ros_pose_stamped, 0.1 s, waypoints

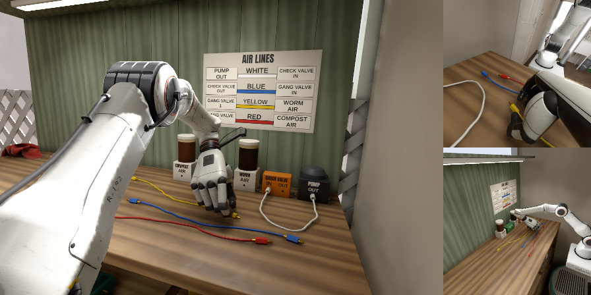R 612 -35 15, 6 -36 -93, -99 -16 0, 19, tips 24 38 155, 24 95 156, 9 62 105, -14 57 94, -30 56 84. Base. Camera 1 -210 329, 93 32 -19, 34 -94 4
pose: {position: {x: 0.6115, y: -0.0354, z: 0.0151}, orientation: {x: 0.747, y: -0.639, z: 0.141, w: 0.120}}
gripper: {position: 0.0187}
thumb: {thumb_x: 0.0242, thumb_y: 0.0383, thumb_z: 0.1547}
index: {index_x: 0.0243, index_y: 0.0947, index_z: 0.1562}
middle: {middle_x: 0.0087, middle_y: 0.0619, middle_z: 0.1051}
ring: {ring_x: -0.0139, ring_y: 0.0574, ring_z: 0.0936}
little: {little_x: -0.0299, little_y: 0.0556, little_z: 0.0841}
base: {forward: 0.0000, left: 0.0000, turn_left: 0.000}

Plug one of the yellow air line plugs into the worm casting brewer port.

pose: {position: {x: 0.6114, y: -0.0365, z: 0.0105}, orientation: {x: 0.747, y: -0.639, z: 0.141, w: 0.118}}
gripper: {position: 0.0182}
thumb: {thumb_x: 0.0243, thumb_y: 0.0384, thumb_z: 0.1547}
index: {index_x: 0.0239, index_y: 0.0946, index_z: 0.1560}
middle: {middle_x: 0.0087, middle_y: 0.0613, middle_z: 0.1045}
ring: {ring_x: -0.0141, ring_y: 0.0582, ring_z: 0.0924}
little: {little_x: -0.0299, little_y: 0.0557, little_z: 0.0833}
